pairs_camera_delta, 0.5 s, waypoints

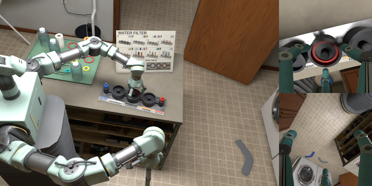R 26 312 1042, -9 62 78, -6 -78 62, 142, tips 0 -82 147, 71 41 147, -71 41 147. L -34 -3 1616, -10 62 78, 99 0 12, 84, tips 0 50 147, 43 -25 147, -44 -25 147. Base. Camera 1321, 9 -62 -78

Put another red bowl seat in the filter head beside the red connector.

R: position x=+0 y=+0 z=+0 rotation rx=+0.0 ry=-0.2 rz=+0.2 | L: position x=-26 y=-50 z=-14 rotation rx=-0.2 ry=-0.4 rz=+0.3 grip=+1 thumb thumb_x=+0 thumb_y=+0 thumb_z=+0 index index_x=+0 index_y=+0 index_z=+0 middle middle_x=+0 middle_y=+0 middle_z=+0 | base forward=+0 left=+0 turn_left=+0.0
